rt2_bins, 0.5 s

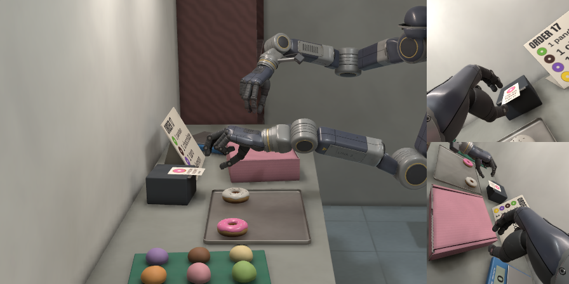R 590 -195 162, 13 16 -98, 60 77 21, 28, tips 15 25 124, 24 68 125, 7 69 125, -10 41 66, -22 39 59. L 728 169 114, 69 -14 -71, -70 15 -70, 36, tips 15 -21 124, 24 -72 125, 6 -72 125, -10 -41 66, -21 -39 60. Base. Camera 785 1883 618, -3 -97 -26, -100 4 -2

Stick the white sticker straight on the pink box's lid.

0 128 128 128 128 128 128 180 128 128 128 128 128 128 128 128 128 128 128 128 128 128 128 134 127 120 127 126 128 160 128 128 128 128 128 128 128 128 128 128 128 128 128 128 128 128 128 128
